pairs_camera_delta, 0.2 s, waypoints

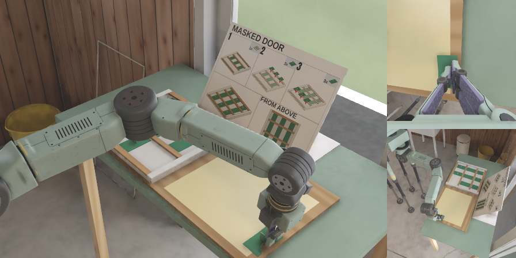R 177 238 1077, -2 65 76, 64 60 -49, 1. Camera 854, -1 -82 -58

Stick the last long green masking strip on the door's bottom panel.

position x=+1 y=+3 z=+2 rotation rx=-0.4 ry=+0.2 rz=-0.5 grip=-1
